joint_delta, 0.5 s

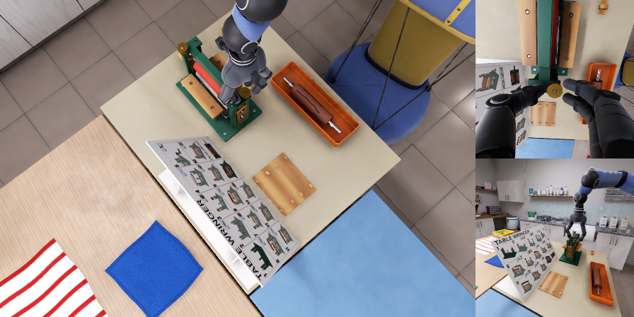R joints 126 38 -122 106 -75 24 -16, 750 -253 203, 0 0 -100, -98 19 0, 32, tips 0 -29 177, 15 24 177, -15 27 178. Torso joints 641. Base. Camera 1065 18 1107, -18 -18 -97, -63 77 -3

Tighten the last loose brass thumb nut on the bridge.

R499499500499499501500491t500505500i500497500m500495500 B500500500
